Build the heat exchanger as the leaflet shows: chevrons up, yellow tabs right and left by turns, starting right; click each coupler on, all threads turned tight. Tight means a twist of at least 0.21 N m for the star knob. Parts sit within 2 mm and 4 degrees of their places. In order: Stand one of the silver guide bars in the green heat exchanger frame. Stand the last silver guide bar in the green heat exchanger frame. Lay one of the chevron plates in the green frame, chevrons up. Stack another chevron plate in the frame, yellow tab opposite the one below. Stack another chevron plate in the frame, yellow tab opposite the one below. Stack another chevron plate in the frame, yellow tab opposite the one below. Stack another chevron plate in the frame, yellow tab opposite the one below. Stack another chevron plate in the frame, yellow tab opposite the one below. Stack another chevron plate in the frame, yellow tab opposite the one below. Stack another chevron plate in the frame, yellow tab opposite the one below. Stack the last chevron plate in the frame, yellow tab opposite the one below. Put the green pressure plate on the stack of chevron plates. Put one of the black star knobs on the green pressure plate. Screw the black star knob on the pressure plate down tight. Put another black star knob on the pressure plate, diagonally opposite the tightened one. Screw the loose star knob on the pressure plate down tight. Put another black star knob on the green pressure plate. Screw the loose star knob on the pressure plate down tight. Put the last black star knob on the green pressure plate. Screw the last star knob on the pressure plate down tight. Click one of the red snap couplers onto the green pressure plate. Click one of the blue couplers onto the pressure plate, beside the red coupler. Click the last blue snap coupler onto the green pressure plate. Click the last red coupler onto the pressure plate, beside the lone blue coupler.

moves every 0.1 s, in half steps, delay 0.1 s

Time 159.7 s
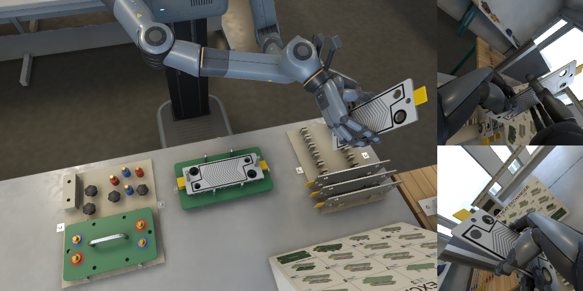C559 R589622341596521482477523405087t517495623i528600625m506596625r483598621e463617393 L585635356502511401402478495000t516463624i524446626m506446624r486457556e549669478

Lt500501499i500497500m500497500
Lt500501499i500497500m500497500
Lt501506499i501490500m500493500r500502504
Lt501507500i501493500r500503506
Ri500493502r500496501 Lt501506500i500495499r500502507
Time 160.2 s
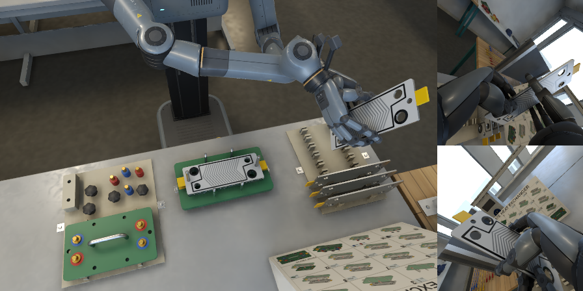C559 R589622342596521482477523405086t517494623i528599626m506595625r483597621e463617393 L585635356502510401402478495012t516468623i525439625m506440624r487458558e550669478

Lt500502501m500498501r500501506
Lt500499501r500500504
Lt500497500
L497498510r500500501
L498496526r500500501
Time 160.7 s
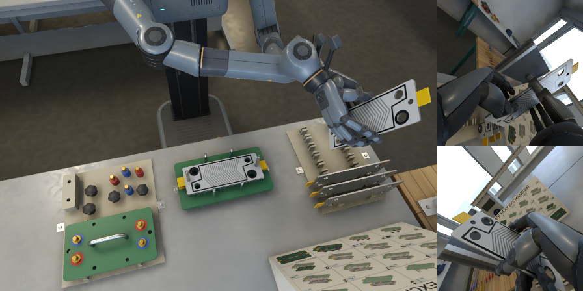C559 R589622341596521482477523405086t517495623i528599626m506595625r483597621e463617393 L585635356502510401402478495017t517470624i525436624m506437625r487460566e550669478

L502498541502502497500
L506500549508508493500e519490559
R493502500499498504500 L510504537512514487500e538480556
R481508496498494513500 L516508509517520480500
R466512489496490522500 L520512487522522477500
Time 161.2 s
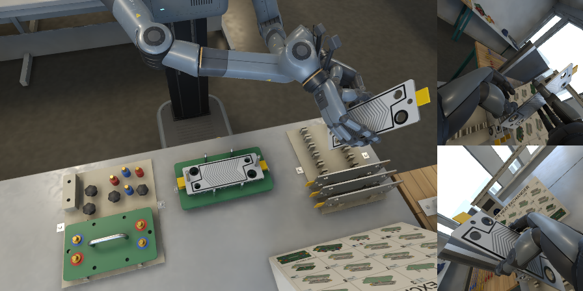C559 R588622342596524483478522405086t517495623i528599626m506595625r483597621e462617392 L586635365496517402401486501016t517470623i525436624m506437625r487460567e553667489

R452516487496488529500 L520514480522522477500
R445518487496486532500 L520514480522522477500
R444518488495486534500e448474466 L520514483522524477500
R447518488494486535500 L522514484522524477500
R448518486495486536500 L522514484522522477500e566440505
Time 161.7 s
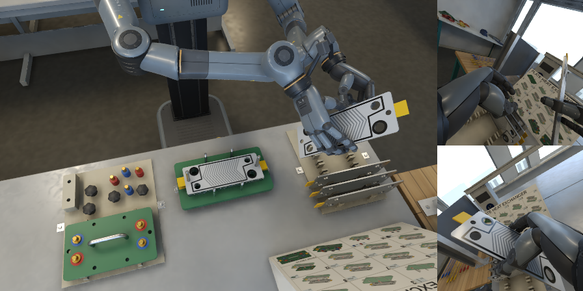C559 R574628339587549492484512402086t517495623i528599626m506595625r483597621e450614384 L591640360482539410403505522016t517469623i525436624m506437625r487460567e570657492

R450520487497484535500 L519514482521522478500
R447520488495484534500 L517514480522522477500
R444520488494486535500 L517514480522522477500
R445520487494486535500 L519514482522524477500
R444526488494486535500e471468489 L519514482521524478500
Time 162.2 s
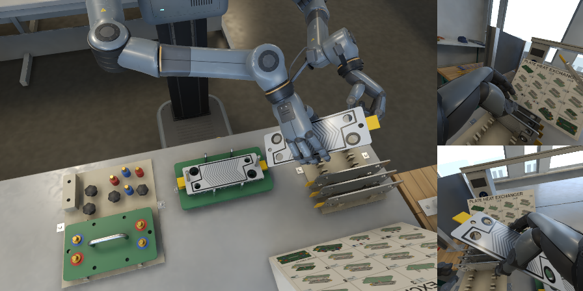C559 R559635336568574499495504400086t517495623i528599626m506595625r483597621e440607379 L596645355475561425412519544016t517469623i525436624m506437625r487460567e586641491

R440532487492486534500 L519514482524522478500
R434538485491488533500 L517514480522522477500
R426546485491488533500 L517514480522522477500
R422552484488488533500t501514502i500494501r499497500e460490493 L517514480522522477500
R419556485486488532500e456492495 L517512480522522477500
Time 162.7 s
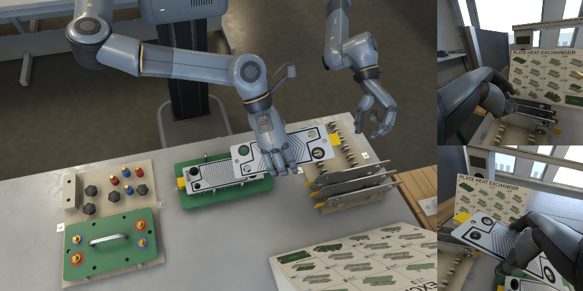C559 R541646332542591499507496400086t517495623i528599626m506595625r483597621e431602377 L601650351476580445429524566016t517469623i525436624m506437625r487460567e596623485

R419558485486488532500e454498498 L519514482522522477500
R418562486487488530500i500494501r499496501e456500499 L519514482521522478500
R424558485489488529500 L517516480521524478500
R434550488491490526500 L516514479522524477500
R450538493493492520500i501495501r499497500 L516516479522522477500
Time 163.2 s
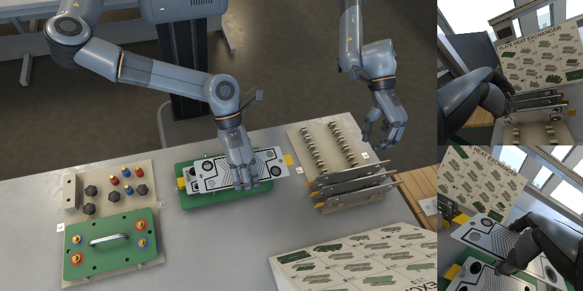C559 R519662328516598490520487403085t517494623i528598626m506595625r483596621e419601376 L606655346485593466450522584016t517469623i525436624m506437625r487460567e599611475

R469522495493496512500 L516518479522522477500
R485510496497498508500 L520526483522522477500
L526540485521522478500
L532552491516516482500
R500498500i501495501r499496501 L530556497508510489500
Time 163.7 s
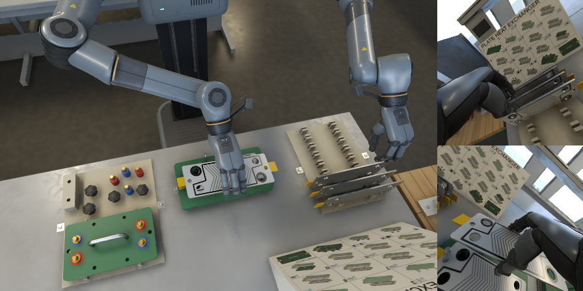C559 R513667327508599487524486404085t517494623i528598626m506595625r483596621e416602376 L612663342500599487472512595016t517469623i525436624m506437625r487460567e597611462

L522542504
R499498502i501495501r499497500 L509518504
Ri501495501r499497500
Ri501495501r499497500
Ri501495501r499496501 L500500500
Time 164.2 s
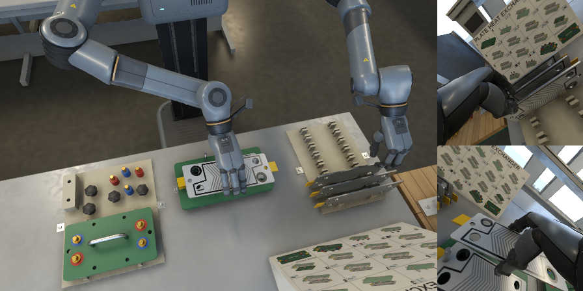C559 R513666327508599487524486404085t517494623i528598626m506595625r483596621e416602376 L616671342503599489476511596016t517469623i525436624m506437625r487460567e596614459

Ri501495501r499496501
Ri501495501r499496501
Ri501495501r499497500
Ri501495501r499498500
Ri501495501r499498500
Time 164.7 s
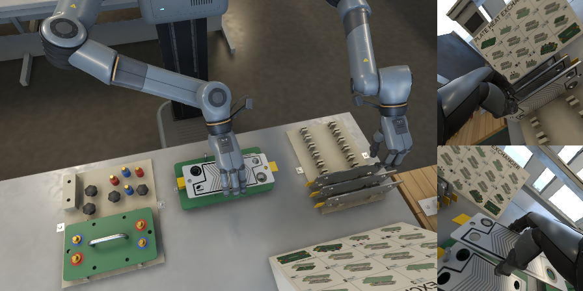C559 R513667327508599487524486404085t517494623i528598626m506595625r483596621e416602376 L616671342503599489475511596016t517469623i525436624m506437625r487460567e596614459

Ri501495501r499497500
R498504509500500497500i501495501r499496501 L500504500
R493510522499502492500i501495501r499496501 L500512500
R490520537500502487500i501495501r499496501e472514504 L498524499
R486526549499502484500i501495501r499497500 L498532499
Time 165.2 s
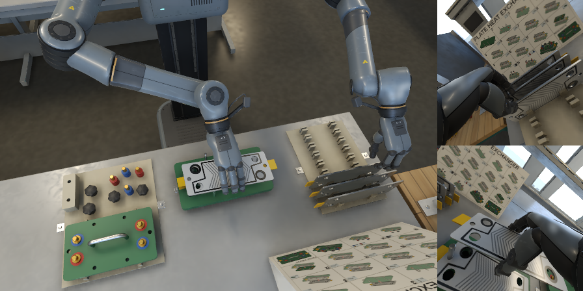C559 R512668330512598487523484404085t517494623i528598626m506595625r483596621e414603377 L616673342503599489475511596016t517469623i525436624m506437625r487460567e596614459

R486528549499502484500i501495501r499498500 L498532499
R489522542501502486500i501496501r499498500 L498526499501500498500
R494516528502500491500i501496501r499497500 L498518499t500496500i500504500m500505500
R498512513501500496500t500514502i501496501r499496501 L500508500
R499512502i501495501r499496501 Lt500496500i500504500m500505500
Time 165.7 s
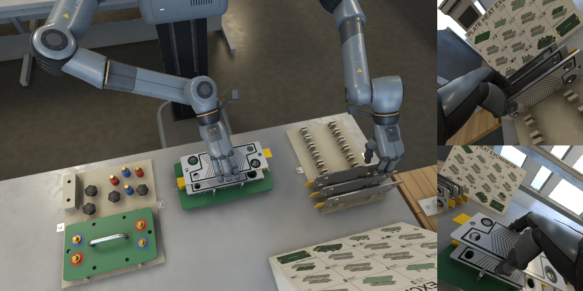C559 R510674340523596486520482404085t517495623i528598626m506595625r483596621e406610379 L616679341503599490476510596012t517468623i525438624m506440625r487460567e595618457

R500510500i501495501r499496501 Lt500496500i500504500m500506500
R500510500i501495501r499497500 Lt500496500i500504500m500505500
R500510500i501495501r499498500 Lt500496500i500505500m500505500
R500508500i502495501r499497500 Lt500501500i500505500m500501499
Ri502495501r499497500 Li500505500
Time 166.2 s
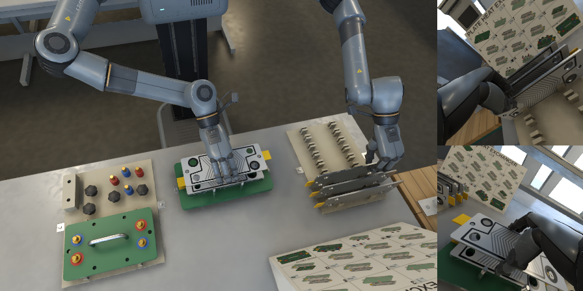C559 R510677340523596486519482404085t517495623i528598626m506595625r483596621e406612379 L616679341503599490476510596002t517463624i524445625m506446626r487460567e595618457

Rt499513502i502495501r499496501 Lt501489496i500504498m500507497r500500499
Ri502496501r499496501 Lt503477492i499508496m500512495r500500497
R499500502i502496501r499496501 Lt504470487i499513493m500515492
Ri502496501r499497500 Lr500500497
Ri502495501r499497500 Lm500516491r500500497
